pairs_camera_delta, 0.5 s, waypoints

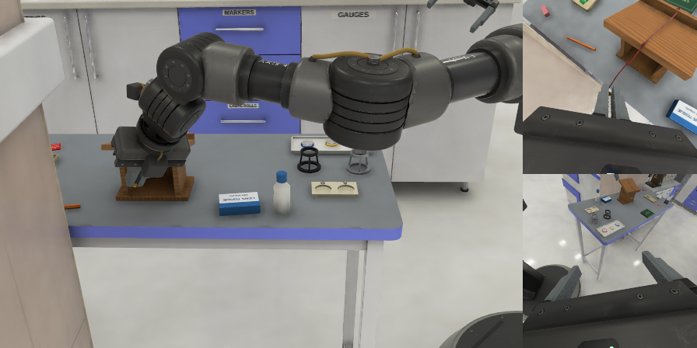R 458 -382 1425, -65 73 -21, -75 -57 34, 110. L -213 7 1007, -41 51 75, 87 -1 49, 6. Camera 580, -2 -88 -47

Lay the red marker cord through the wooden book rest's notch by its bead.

R: position x=+0 y=+0 z=+0 | L: position x=+1 y=+20 z=+68 rotation rx=-5.3 ry=+10.9 rz=+5.1 grip=-6
